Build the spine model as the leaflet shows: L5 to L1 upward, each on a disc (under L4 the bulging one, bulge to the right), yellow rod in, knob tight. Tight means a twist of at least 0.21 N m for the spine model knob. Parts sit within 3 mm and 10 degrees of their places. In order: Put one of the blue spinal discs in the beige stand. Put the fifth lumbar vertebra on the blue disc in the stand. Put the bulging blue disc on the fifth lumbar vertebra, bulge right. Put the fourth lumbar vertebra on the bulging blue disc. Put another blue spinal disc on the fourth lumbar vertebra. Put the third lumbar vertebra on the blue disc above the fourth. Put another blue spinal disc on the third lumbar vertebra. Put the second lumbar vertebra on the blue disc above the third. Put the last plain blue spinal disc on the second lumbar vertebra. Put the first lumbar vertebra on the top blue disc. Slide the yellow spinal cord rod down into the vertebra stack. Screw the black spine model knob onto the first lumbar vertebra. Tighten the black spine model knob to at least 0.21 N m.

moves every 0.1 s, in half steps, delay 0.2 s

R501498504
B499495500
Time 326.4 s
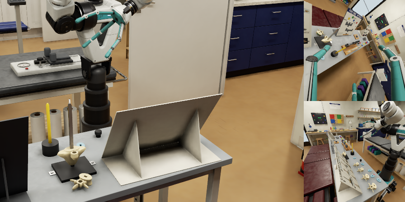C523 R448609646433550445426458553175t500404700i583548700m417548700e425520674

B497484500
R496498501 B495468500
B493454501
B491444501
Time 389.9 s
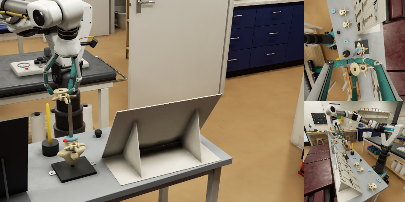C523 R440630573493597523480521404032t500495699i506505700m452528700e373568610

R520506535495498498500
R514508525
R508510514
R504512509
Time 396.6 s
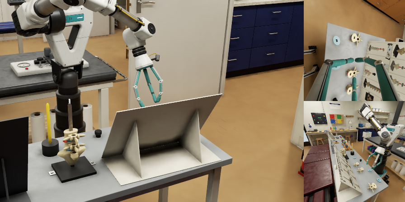C523 R515678667536588469507464407045t500492699i507505699m440535699e435559641

R558566619486494491500e587634547
R554568604488496492500
R541562576491498493500e552638523
R528554549494498496500e531616507
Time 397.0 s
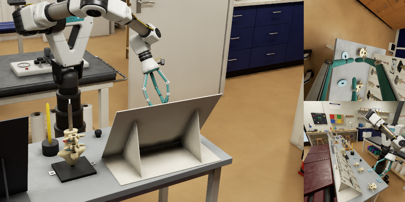C523 R525688686541583462509455411045t500492699i507505699m440535699e452571655

R514536525e513592489
R506520509
hold
hold
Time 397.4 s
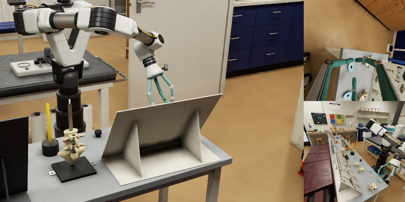C523 R530696694543581460509453412045t500492699i507505699m440535699e459590658

hold
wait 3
R497498499
hold
hold
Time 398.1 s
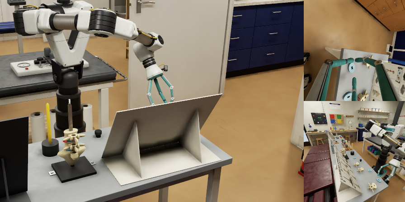C523 R530697694543581460509452412045t500492699i507505699m440535699e459592657

hold
hold
R498516484e492524480
R496532469e486548465
R496544463499498498500e479568452
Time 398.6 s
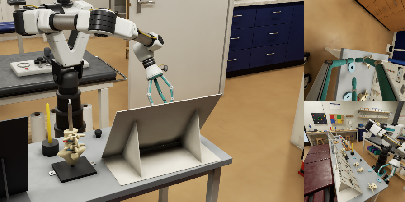C523 R530697694543581460509452412045t500492699i507505699m440535699e459592657

R496544469e483572462
R497536482e485558472
R500526494
R500516500
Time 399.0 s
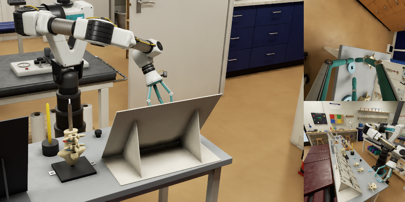C523 R530703688544581461509452413045t500492699i507505699m440535699e456600651

R499508503
hold
hold
hold
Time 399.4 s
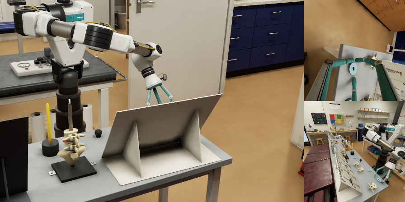C523 R530706688544581461509452413045t500492699i507505699m440535699e456605650

Rt500502500i498498500m513493501
hold
Rm513492501
Rm513492500
Rm513492500
Rt500502500
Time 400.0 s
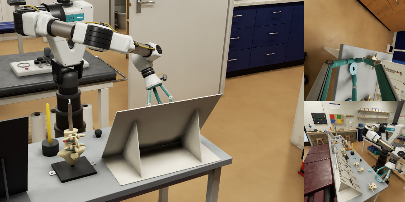C523 R529706688544580461509452413034t500493700i506503700m451528700e456605650

Rt500503499
Rt500505499
Rt500507498
Rt500508498
hold
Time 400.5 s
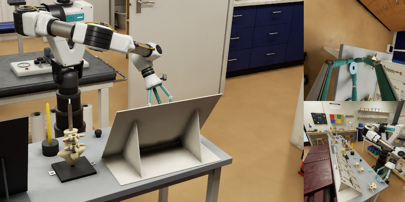C523 R529706688544580461509452413032t500492700i505503700m454527701e456605650

hold
R501496502
R501494502
R499486503
R498478501
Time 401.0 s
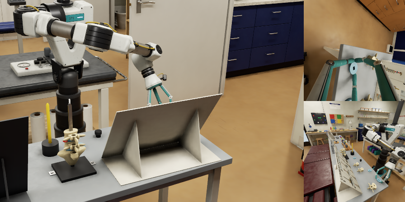C523 R530706688544581461509452413031t500494700i505504700m454527701e456605650

R494460496
R490444487500502500500
R478424470500504500500
R465410454
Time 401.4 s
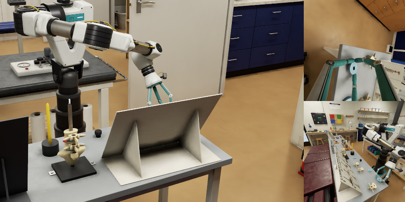C523 R529702688544580461509452413031t500494700i505504700m454527701e455602648

R454400437500506500500
R445398425500506500500
R439400416499508503500
R436404413499508503500
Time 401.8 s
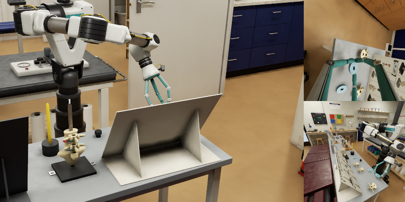C523 R525691682544580460508452412031t500494700i505504700m454527701e450595642

R433408410498508501500
R432412409500510500500
R431414407500510500500
R430416405500510500500
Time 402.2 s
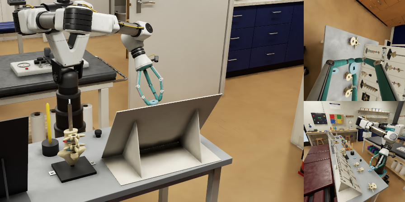C523 R515676668542581458504452412031t500494700i505504700m454527701e438583631

R430420403498510501500
R427424402498510501500
R427428402499510503500
R426432400501510502500
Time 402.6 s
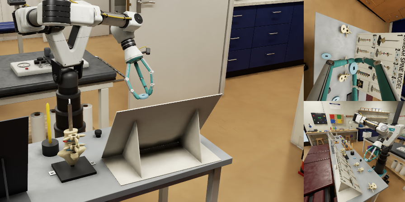C523 R504663652540580456500452412031t500494700i505504700m454527701e420575620

R426436398501510502500
R425438396500510500500
R422442395498510501500e364486476
R421444393498510501500
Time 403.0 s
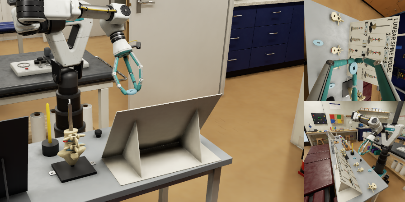C523 R493652636538581455495453412031t500494700i505504700m454527701e400571613

R420448394498510501500
R421450391498510501500
R421454391500510500500
R421456391500510500500
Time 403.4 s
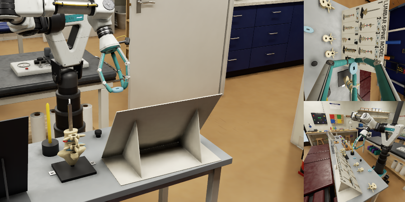C523 R479642617535581452490452413031t500494700i505504700m454527701e374569609

R419458392
R419462392499508503500e386524511
R421466393e398526514
R427472402498506501500e410526516
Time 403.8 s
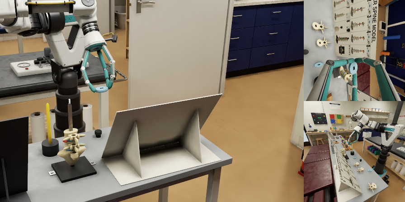C523 R466636599533581451486453413031t500494700i505504700m454527701e355573610

R440482418
R452490437
R469494460
hold
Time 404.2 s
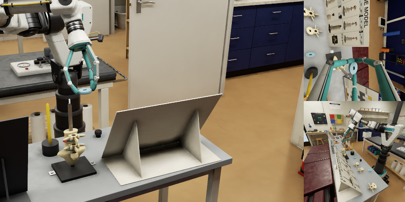C523 R454632583531581450484452413031t500494700i505504700m454527701e343577612

hold
hold
hold
hold
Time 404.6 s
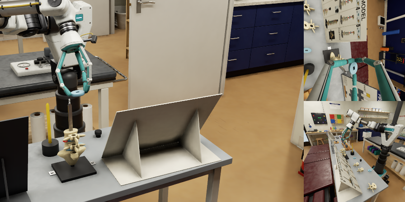C523 R452632579531581450484452414031t500494700i505504700m454527701e341578612

hold
R502496506
R504496505
hold
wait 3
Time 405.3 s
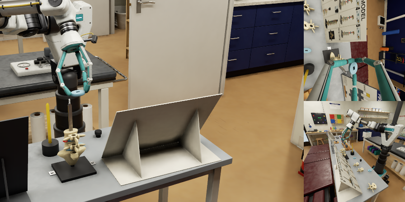C523 R452632579531581449484452414031t500494700i505504700m454527701e341578612

R483498507501498502500
R469500508
R459502510501498502500
R461504509
R471508507501498502500
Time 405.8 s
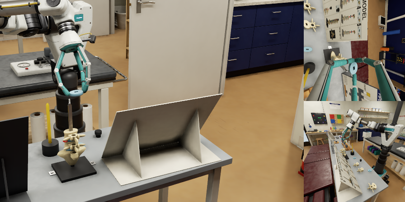C523 R449632580531581450485452413031t500494700i505504700m454527701e340578612

R481510505
R489512504
R495514504
R499514503
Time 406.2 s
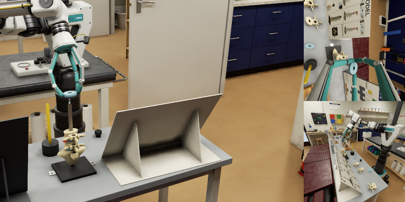C523 R445634580531581451486453413031t500494700i505504700m454527701e334581614

R501512504
R501512504
R500512504
R500518504
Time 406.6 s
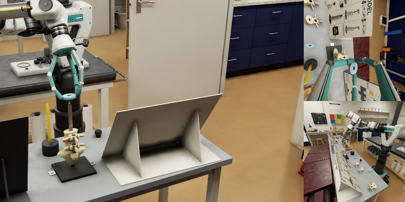C523 R444636580531581451486453413031t500494700i505504700m454527701e334582614

R500524504
R501528504
R501530504
R501530502e492508501
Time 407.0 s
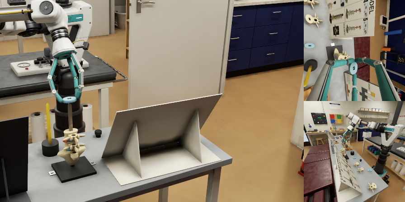C523 R444639581531581451486453413031t500494700i505504700m454527701e334583614

R499534503
R499544503
R500556504
R501564504
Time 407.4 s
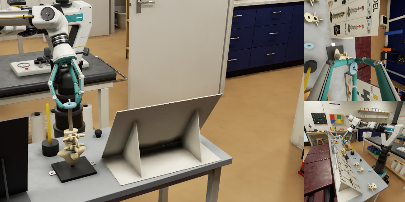C523 R444645580531581451486452413031t500495700i506504700m454527701e334584613

R501568504
R501570504
R500568504
R499558503
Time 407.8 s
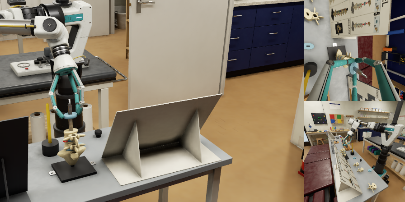C523 R444655581531581451486453413031t500495700i506504700m454527701e334587613

R500546504
R499532503
R501522504
R501512504
